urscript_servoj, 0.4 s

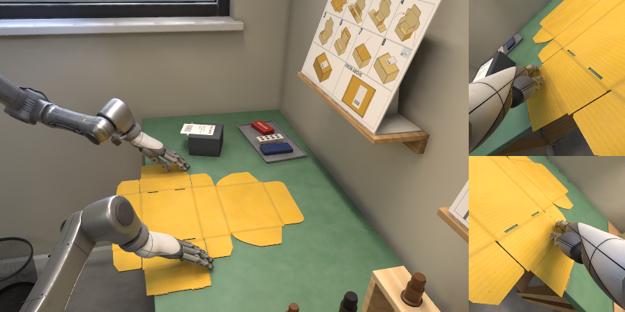R joints 19 40 -55 124 10 -82 61, 497 -155 796, -8 -1 -100, 99 13 -8, 40, tips 30 104 101, 29 155 104, 4 166 110, -19 156 105. L joints 12 47 -38 120 20 -72 48, 531 277 796, -8 1 -100, -99 10 8, 40, tips 30 -104 101, 29 -155 105, 5 -166 109, -19 -156 105. Torso joints 752. Base. Camera 446 -803 1495, 28 82 -51, 95 -30 3
servoj([0.3348, 0.6994, -0.9518, 2.1728, 0.1764, -1.4251, 1.0619]) # right
rq_move(157) # right
set_thumb([0.030, 0.104, 0.101]) # right
set_index([0.029, 0.155, 0.104]) # right
set_middle([0.004, 0.166, 0.110]) # right
set_ring([-0.019, 0.156, 0.105]) # right
servoj([0.2025, 0.8248, -0.6603, 2.1019, 0.3501, -1.2604, 0.8327]) # left
rq_move(157) # left
set_thumb([0.030, -0.104, 0.101]) # left
set_index([0.029, -0.155, 0.105]) # left
set_middle([0.005, -0.166, 0.109]) # left
set_ring([-0.019, -0.156, 0.105]) # left
set_torso([0.752])
set_base([0.000, 0.000, 0.0000])

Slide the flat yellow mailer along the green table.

servoj([0.3708, 0.7067, -0.9430, 2.2358, 0.2379, -1.5074, 1.0691]) # right
rq_move(163) # right
set_middle([0.007, 0.159, 0.116]) # right
set_ring([-0.019, 0.156, 0.106]) # right
servoj([0.2199, 0.8794, -0.6407, 2.1614, 0.4243, -1.3114, 0.8492]) # left
rq_move(164) # left
set_thumb([0.030, -0.104, 0.102]) # left
set_index([0.029, -0.155, 0.104]) # left
set_middle([0.004, -0.159, 0.117]) # left
set_ring([-0.019, -0.156, 0.106]) # left
set_torso([0.751])
